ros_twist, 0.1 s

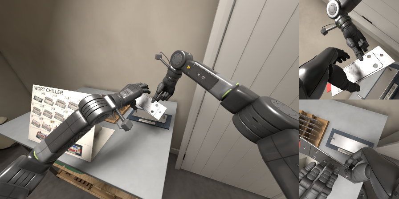R 634 -14 206, -44 60 -67, 74 -19 -65, 0, tips 15 41 124, 25 53 125, 6 53 125, -10 43 56, -22 41 51. L 617 44 222, 67 -24 -70, -47 59 -65, 84, tips 15 3 125, 21 -96 126, 4 -97 125, -12 -97 122, -28 -98 106. Base. Head 1 18. Camera 209 2 476, 85 1 -53, 1 -100 0

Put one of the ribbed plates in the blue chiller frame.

right_twist: {linear: {x: 0.000, y: 0.000, z: 0.000}, angular: {x: 0.00, y: 0.00, z: 0.00}}
right_gripper: {position: 0.000}
right_thumb: {thumb_x: 0.000, thumb_y: 0.000, thumb_z: 0.000}
right_index: {index_x: 0.000, index_y: 0.000, index_z: 0.000}
right_middle: {middle_x: 0.000, middle_y: 0.000, middle_z: 0.000}
right_ring: {ring_x: 0.000, ring_y: 0.000, ring_z: 0.000}
right_little: {little_x: 0.000, little_y: 0.000, little_z: 0.000}
left_twist: {linear: {x: 0.049, y: -0.016, z: -0.045}, angular: {x: -0.02, y: 0.08, z: 0.04}}
left_gripper: {position: 0.084}
left_thumb: {thumb_x: 0.000, thumb_y: 0.000, thumb_z: 0.000}
left_index: {index_x: 0.000, index_y: 0.000, index_z: 0.000}
left_middle: {middle_x: 0.000, middle_y: 0.000, middle_z: 0.000}
left_ring: {ring_x: 0.000, ring_y: 0.000, ring_z: 0.000}
left_little: {little_x: 0.000, little_y: 0.000, little_z: 0.000}
cmd_vel: {linear: {x: 0.000, y: 0.000}, angular: {z: 0.00}}
head: {pan: 0.00, tilt: 0.00}
